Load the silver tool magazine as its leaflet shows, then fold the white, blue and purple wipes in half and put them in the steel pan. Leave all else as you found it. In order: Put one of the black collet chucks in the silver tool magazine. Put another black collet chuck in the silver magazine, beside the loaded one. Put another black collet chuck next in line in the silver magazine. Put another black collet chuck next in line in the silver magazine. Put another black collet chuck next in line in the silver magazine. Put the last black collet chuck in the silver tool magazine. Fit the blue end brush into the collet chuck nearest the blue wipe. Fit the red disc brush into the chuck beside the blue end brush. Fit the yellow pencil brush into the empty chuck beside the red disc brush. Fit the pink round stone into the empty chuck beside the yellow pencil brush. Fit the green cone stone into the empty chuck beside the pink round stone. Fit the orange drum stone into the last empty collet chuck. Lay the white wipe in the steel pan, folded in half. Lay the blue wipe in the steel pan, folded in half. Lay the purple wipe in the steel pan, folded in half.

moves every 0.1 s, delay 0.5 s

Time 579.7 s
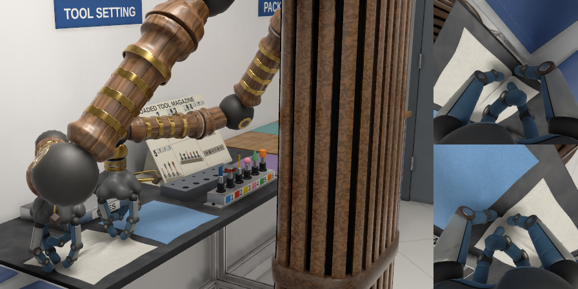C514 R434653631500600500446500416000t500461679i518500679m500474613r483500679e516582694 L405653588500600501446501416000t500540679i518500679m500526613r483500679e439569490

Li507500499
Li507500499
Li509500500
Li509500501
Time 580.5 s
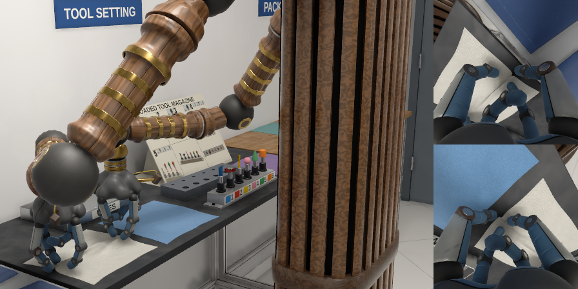C514 R434653631500600500446500416000t500461679i518500679m500474613r483500679e516582694 L405653588500600501446501416000t500540679i536500678m500526613r483500679e439569490

hold
Rr494500500
Rr494500500
Rr494500500
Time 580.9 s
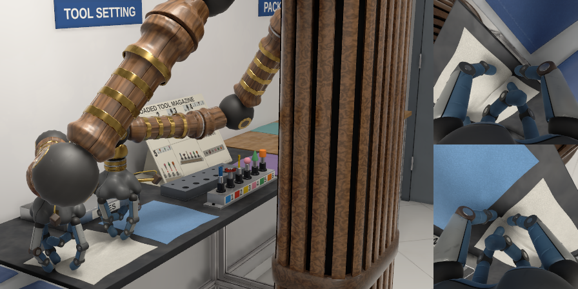C514 R434653631500600500446500416000t500461679i518500679m500474613r483500679e516582694 L405653588500600501446501416000t500540679i542500679m500526613r483500679e439569490

Rr494500500
Rr495500500
hold
hold
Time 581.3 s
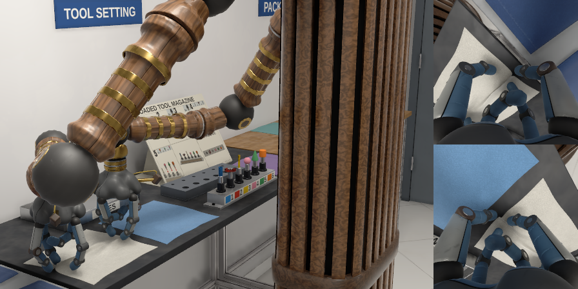C514 R434653631500600500446500416000t500461679i518500679m500474613r476500679e516582694 L405653588500600501446501416000t500540679i542500679m500526613r483500679e439569490

R502500500 L501500500
R502501500499500500500 L501501500
R501502501499500499500 L502502501500500501500
R501502501499500499500 L502502501
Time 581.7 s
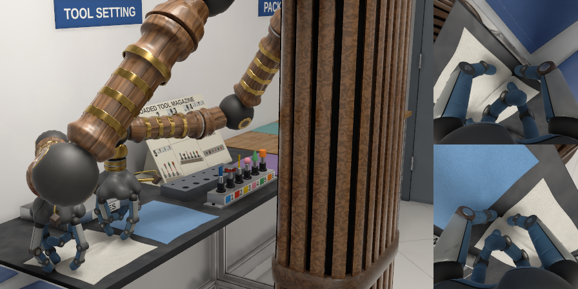C514 R434653631500600500446500416000t500461679i518500679m500474613r469500679e516582694 L405653588500600501446501416000t500540679i542500679m500526613r483500679e439569490

R501502500 L501502500500500501500
L501501500500501501500
L501500500
L501500500500500501500
hold
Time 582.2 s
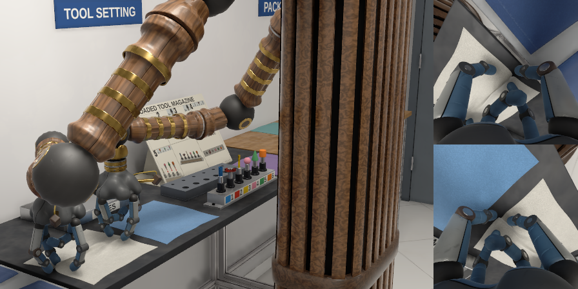C514 R434654631501600499446500416000t500461679i518500679m500474613r468500679e517582694 L405654588500600501446500416000t500540679i542500679m500526613r483500679e439570490

hold
Li493501501
hold
hold
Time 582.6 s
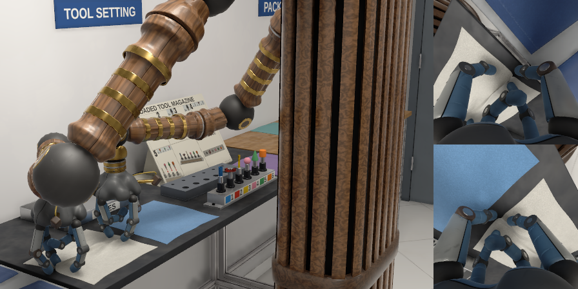C514 R434654631501600499446500416000t500461679i518500679m500474613r468500679e517582694 L405655588499600501445500416000t500540679i542500679m500526613r483500679e439569490

Li493500501
hold
Li493500501
Li493500501
hold
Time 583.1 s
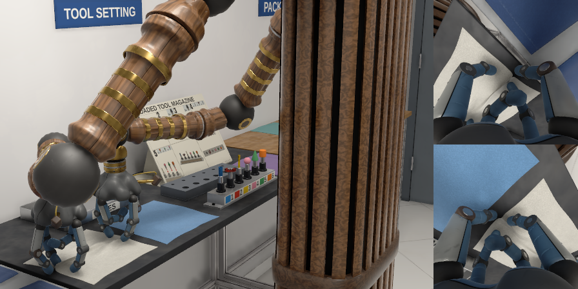C514 R434654631501600499446500416000t500461679i518500679m500474613r468500679e517582694 L405654588499600500445500416000t500540679i540500680m500526613r483500679e439569490

Li493500501
hold
Li493500500
Li491500499
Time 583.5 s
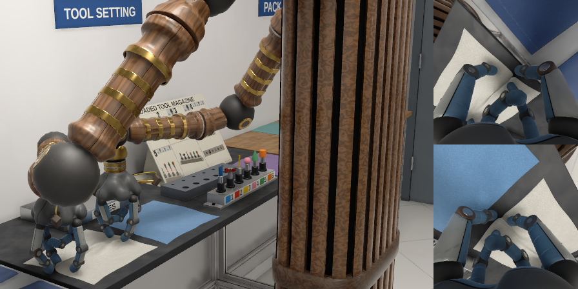C514 R434654631501600499446500416000t500461679i518500679m500474613r468500679e516582694 L406654588499600500445500416000t500540679i538500682m500526613r483500679e439569490

Rr506500501 Li490500499
hold
R501501500499500499500 Li489500498
Rr506500500 Li488500497
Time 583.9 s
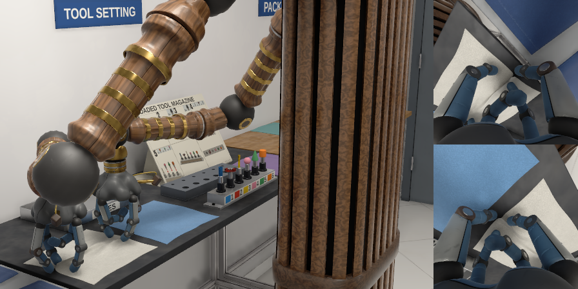C514 R434654631501600499446500416000t500461679i517500679m500474613r468500679e516582694 L406653588500600500445500416000t500540679i537500684m500526613r483500679e438569490

Li487500497
Rr506500500
Rr506500500
Li487500496
R503503499r507500500 Li486500496
